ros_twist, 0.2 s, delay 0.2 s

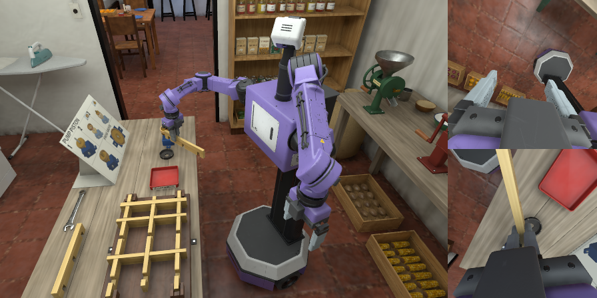R 440 -286 139, 0 0 -100, 90 43 0, 11. L 314 477 299, 0 0 -100, 0 -100 0, 94. Base. Camera 674 768 898, -33 -71 -62, -90 43 0

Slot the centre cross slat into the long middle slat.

right_twist: {linear: {x: 0.039, y: 0.021, z: -0.001}, angular: {x: 0.02, y: 0.00, z: 0.07}}
right_gripper: {position: 0.000}
left_twist: {linear: {x: 0.000, y: 0.000, z: 0.000}, angular: {x: 0.00, y: 0.00, z: 0.00}}
left_gripper: {position: 0.094}
cmd_vel: {linear: {x: 0.000, y: 0.000}, angular: {z: 0.00}}
